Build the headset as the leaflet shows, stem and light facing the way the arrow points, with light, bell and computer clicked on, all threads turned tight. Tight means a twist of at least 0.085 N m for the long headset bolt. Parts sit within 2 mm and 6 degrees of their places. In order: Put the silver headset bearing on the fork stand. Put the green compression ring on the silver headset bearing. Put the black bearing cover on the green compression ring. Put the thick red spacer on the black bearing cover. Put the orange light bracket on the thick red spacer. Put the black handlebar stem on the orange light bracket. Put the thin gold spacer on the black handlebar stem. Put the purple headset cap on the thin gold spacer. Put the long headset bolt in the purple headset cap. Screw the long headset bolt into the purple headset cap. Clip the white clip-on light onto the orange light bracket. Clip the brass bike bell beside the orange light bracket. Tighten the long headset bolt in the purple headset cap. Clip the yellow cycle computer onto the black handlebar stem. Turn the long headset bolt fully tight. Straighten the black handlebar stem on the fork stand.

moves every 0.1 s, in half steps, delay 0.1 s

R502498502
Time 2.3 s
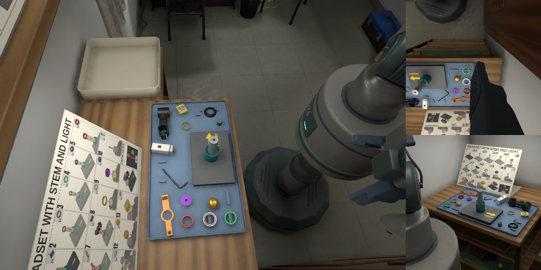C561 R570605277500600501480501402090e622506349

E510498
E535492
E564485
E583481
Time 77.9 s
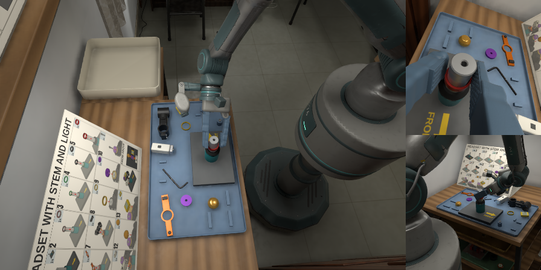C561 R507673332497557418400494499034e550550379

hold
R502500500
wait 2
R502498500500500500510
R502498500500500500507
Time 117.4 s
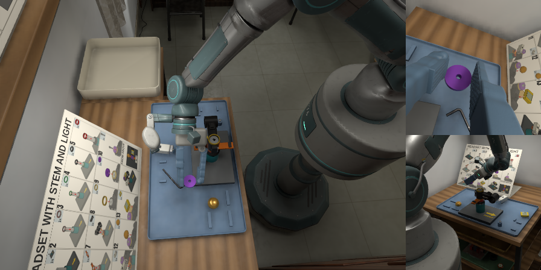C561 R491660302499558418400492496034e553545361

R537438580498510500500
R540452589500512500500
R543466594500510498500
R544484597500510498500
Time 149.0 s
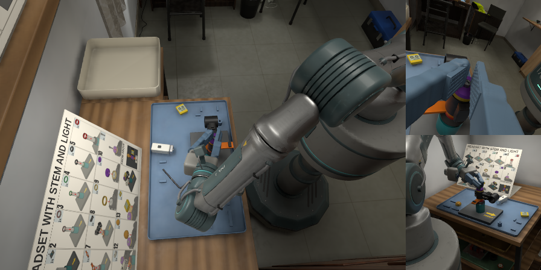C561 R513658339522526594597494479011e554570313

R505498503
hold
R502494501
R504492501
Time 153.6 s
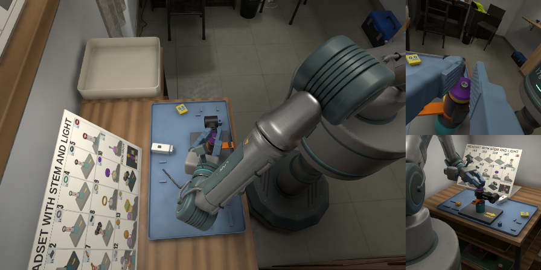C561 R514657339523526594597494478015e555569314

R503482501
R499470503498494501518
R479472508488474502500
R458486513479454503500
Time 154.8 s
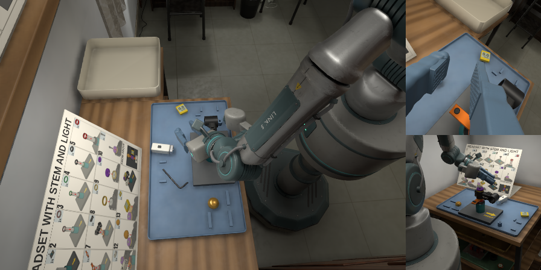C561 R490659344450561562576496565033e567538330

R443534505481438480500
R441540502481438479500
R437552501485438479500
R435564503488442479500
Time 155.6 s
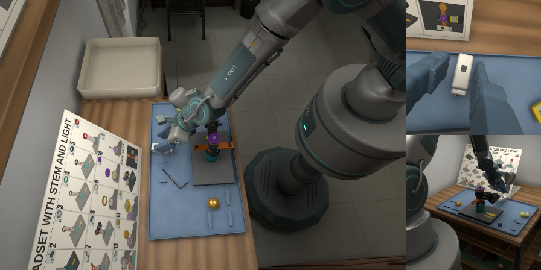C561 R467685344446584506510500599033e551549350

R496518500
hold
R500498504
hold
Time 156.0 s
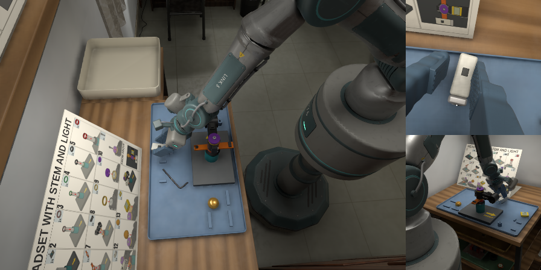C561 R466689344446584505509500600033e550551350

hold
R500510504500498502500
R499522506
R501530506
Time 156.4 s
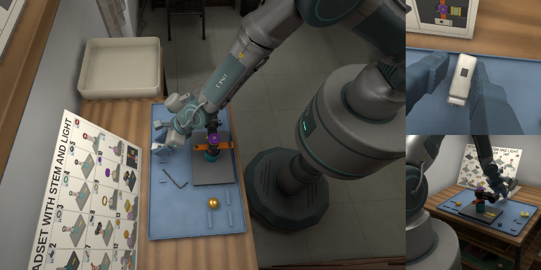C561 R465689344445583505509500600033e549552350

R500538502500500498467
R500540498
hold
hold
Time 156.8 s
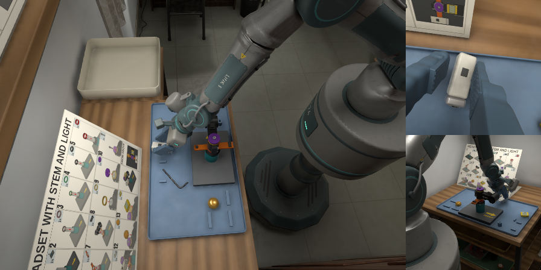C561 R465690346444583505509500600021e548553351

hold
hold
R499536490
R499526488
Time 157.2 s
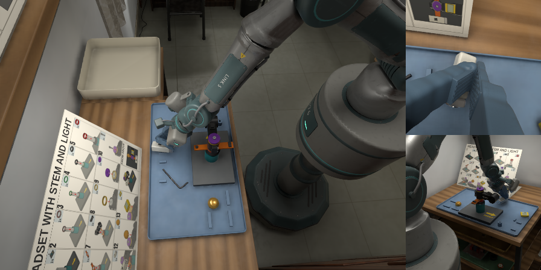C561 R465690346444583505509500600000e548553351

R499512488
R499500488
R499492492
R502492498
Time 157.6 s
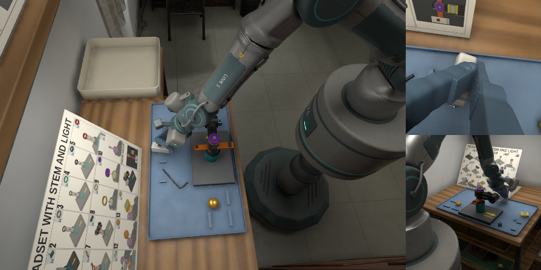C561 R465689345446584505508500600000e549552350

R502492500
hold
hold
hold
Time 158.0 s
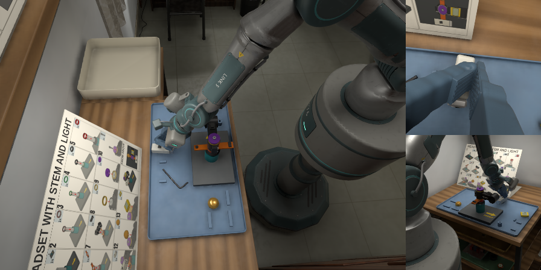C561 R465689344446584505509500600000e549552350

hold
R502498504500500500533
hold
hold
hold
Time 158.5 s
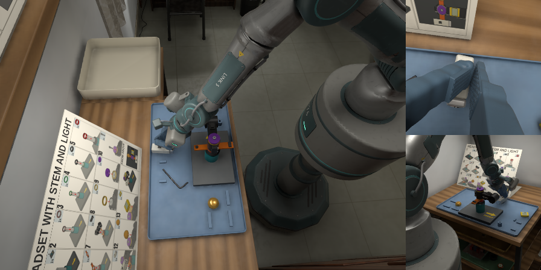C561 R465689345446584505508500600024e549552350

hold
hold
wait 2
R502510502500492502500
R502522500500484502500
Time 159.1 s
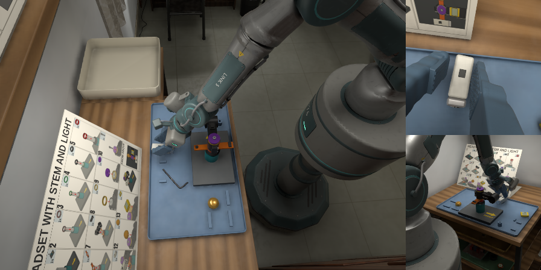C561 R465689345445583504507500600033e549552351

R504530500500488500500
R504540498500496498467
R504540494
R504540492
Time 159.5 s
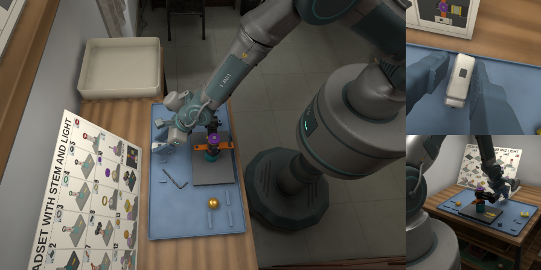C561 R465690346443582501502499600021e548553352

hold
hold
hold
R504536486498498496500
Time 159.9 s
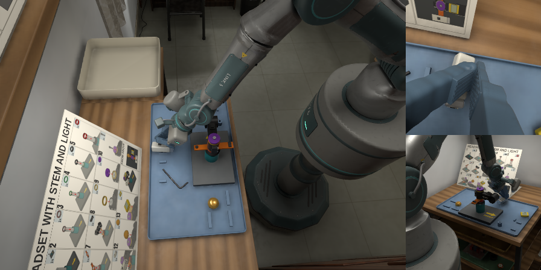C561 R465690347443582502502499600000e548554352

R504524484
R504512484
R504500486
R504492492
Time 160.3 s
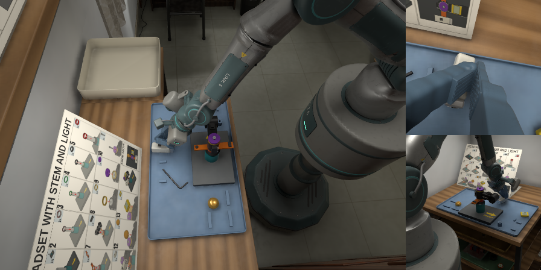C561 R465689345445583501501499600000e549552352

R504490496
hold
hold
hold
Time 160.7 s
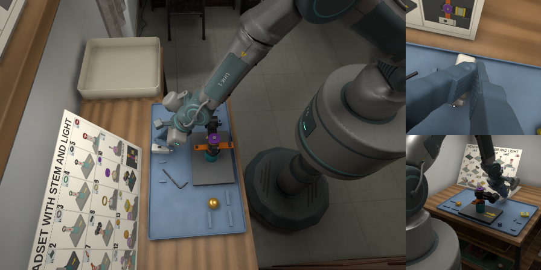C561 R465688344445584501501500600000e549551352

R502496500500500500533
hold
hold
hold
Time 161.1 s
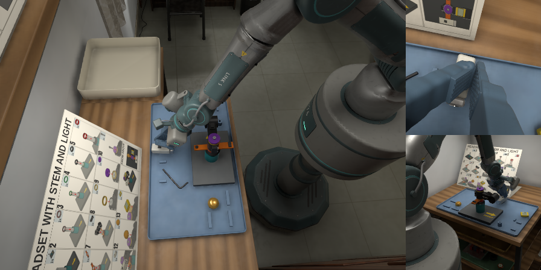C561 R465688344445584501501500600021e549551352

hold
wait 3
R502506502
R502514504
R502524504
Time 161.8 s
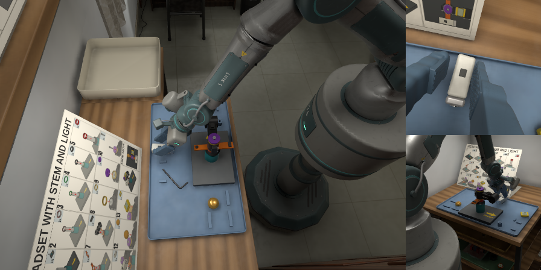C561 R465689344445584501501500600033e549552352

R502532502
R502538500
R502542496500498498467
R502542492
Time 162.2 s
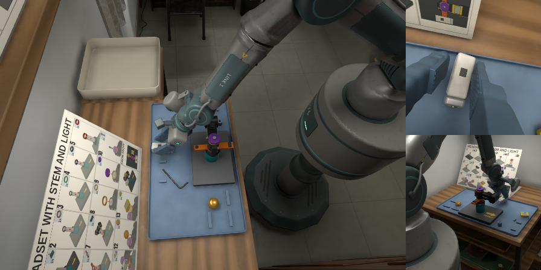C561 R465690346444583501501499600033e548553352

hold
hold
hold
hold
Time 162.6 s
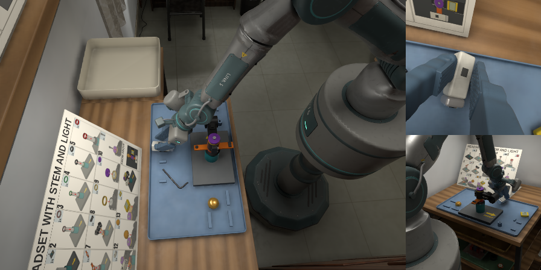C561 R466693346445583501500499600000e547555351

R500500504502500500500
hold
hold
R504500502
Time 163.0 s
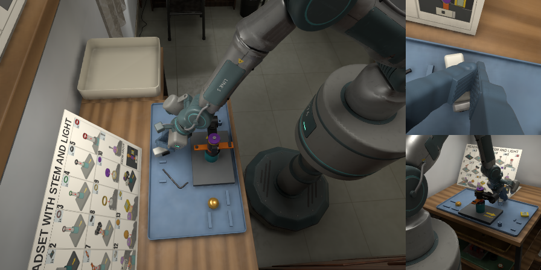C561 R465693345445583501500498600000e547555351

R504500502500500500500
hold
R504492504
R504482504
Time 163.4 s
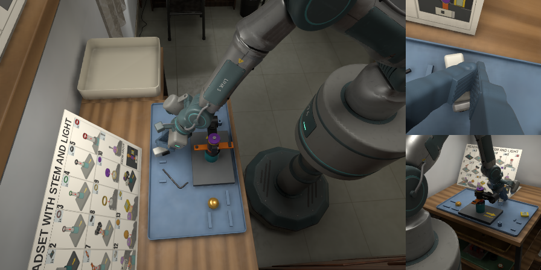C561 R465693345445584501500499600000e547555352

R504474504
R504474502500500500534
R504482502
hold
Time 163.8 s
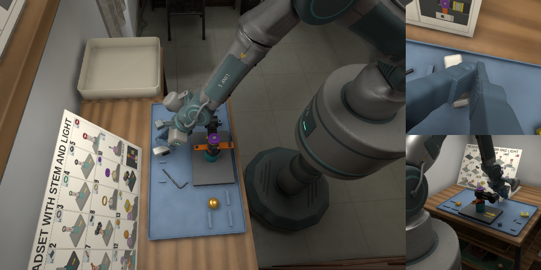C561 R466689345445584501500498600001e549551352

hold
hold
hold
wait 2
R504498502498512498500
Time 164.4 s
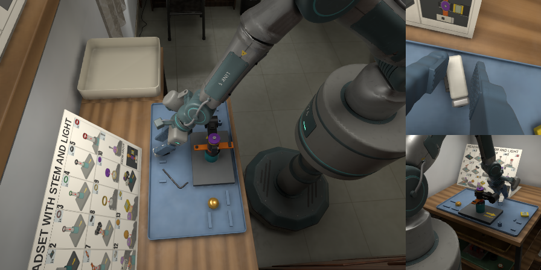C561 R466689345445584502501498600034e549551352

R506496502498524496500
R508496502498528494500
R508498503499530494500
R508498503499532494500
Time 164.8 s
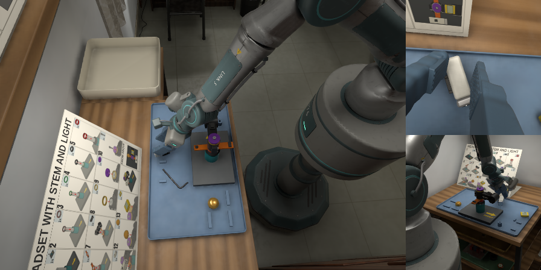C561 R466688346449586510519499598034e550552349

R511498502496532493500
R514496505496540491500
R514496504496552489500
R518498501496560486500
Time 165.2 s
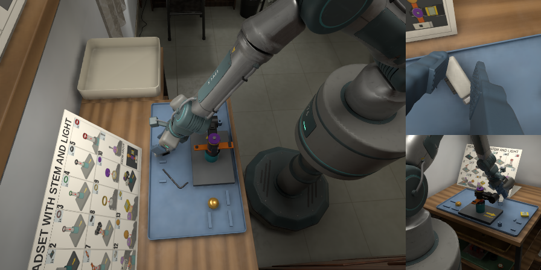C561 R468688346460589522547499588034e550553345

R518498499495566487500
R518496498494570487500
R517494495492570488500
R515496495492570491500
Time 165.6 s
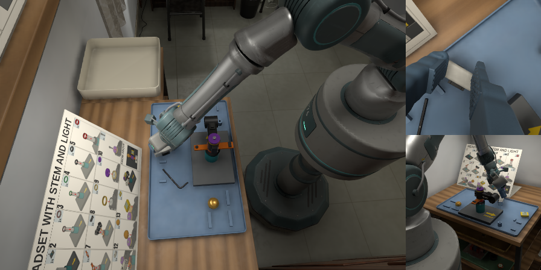C561 R471688345482593533583496555034e547559342

R513496495491570492500
R513496493492570494500
R512494492491570495500
R509494490493570496540
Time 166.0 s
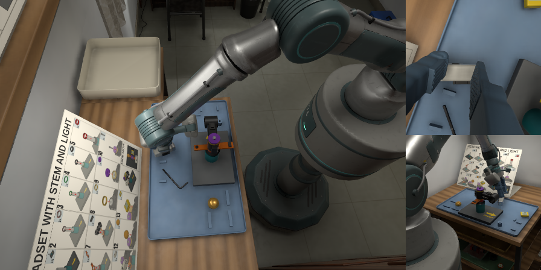C561 R473687343504595532600493507034e544566342

R507494489492570497540
R506494488494570496540
R504492489495570497530
R503494489497570497500
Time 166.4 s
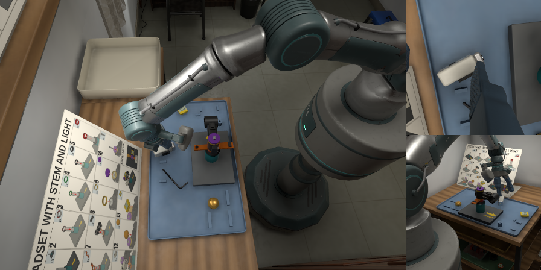C561 R474687341521596521590490457088e540573345

R502494488498570496500
R500494488499570494500
R497492490500570493500
R494492489500568492500
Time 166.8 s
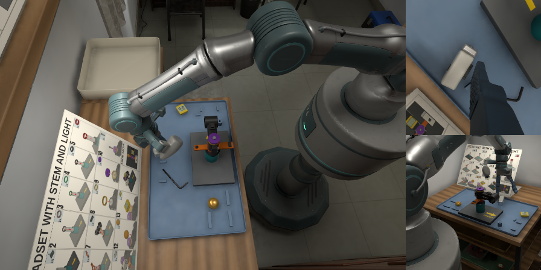C561 R473686338532594507556487418088e537581348

R495494491500568490500
R494492491500568488500
R491490491498570486500
R490492493497570484500
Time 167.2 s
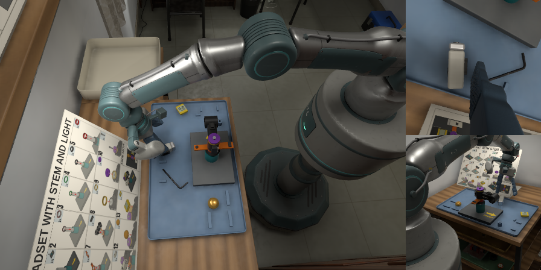C561 R471684335539591489507485401088e534590353

R489492494495568483500
R486490497493566482500
R486490499489566481500
R486492500484566480500
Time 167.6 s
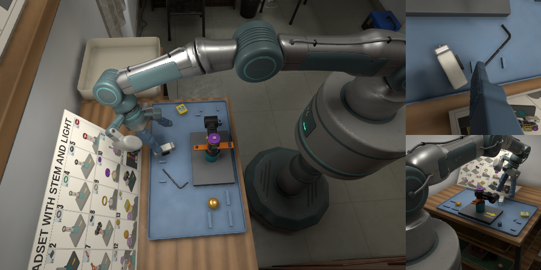C561 R467683334540584462452483414088e533599361

R484494501482566482500
R482498503480566484500
R482504505479566486500
R485514506480554489500
